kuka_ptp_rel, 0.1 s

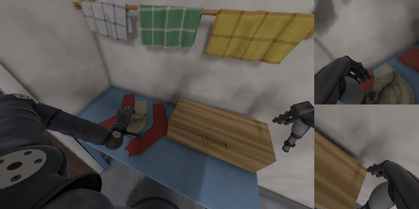R joints 69 64 -55 125 -119 87 -126, 500 -260 233, 0 0 -100, 100 0 0, 96, tips 15 -12 123, 21 106 124, 4 106 125, -13 107 122, -28 104 102. L joints 64 73 -114 133 -27 -85 118, 453 342 64, 55 21 -81, -76 -28 -59, 25, tips 15 -27 124, 21 -67 125, 4 -67 125, -13 -67 122, -27 -69 109. Torso joints 635. Base. Head 25 45. Camera 124 34 589, 64 30 -71, 42 -91 0

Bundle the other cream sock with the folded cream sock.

L: PTP_REL {A1 0.53, A2 0.57, A3 0.26, A4 0.33, A5 1.04, A6 1.08, A7 -0.53}
